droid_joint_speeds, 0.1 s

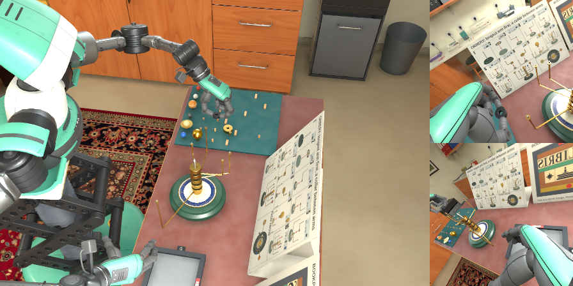R joints 107 133 -107 127 -45 59 -172, 296 -336 923, -9 88 -48, 96 -5 -27, 96, tips 15 -12 123, 21 106 124, 4 106 125, -13 107 122, -28 104 102. L joints 77 42 -57 110 62 -76 43, 544 60 952, -6 -18 -98, -94 34 0, 8, tips 18 -30 106, 18 -63 108, 6 -44 67, -10 -41 60, -22 -40 54. Torso joints 189. Base. Camera 493 -870 1869, 3 67 -74, 100 -7 -2

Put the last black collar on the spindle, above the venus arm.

[0.00, 0.01, 0.00, 0.00, 0.00, 0.00, 0.00, 0.00, 0.000, 0.000, 0.000, 0.000, 0.000, 0.000, 0.000, 0.000, 0.000, 0.000, 0.000, 0.000, 0.000, 0.000, 0.000, 0.11, -0.48, -0.08, -0.11, 0.13, -0.01, -0.35, 0.95, 0.000, 0.000, 0.000, 0.000, 0.000, 0.000, 0.000, 0.000, 0.000, 0.000, 0.000, 0.000, 0.000, 0.000, 0.000, 0.000, 0.000, 0.000, 0.00]
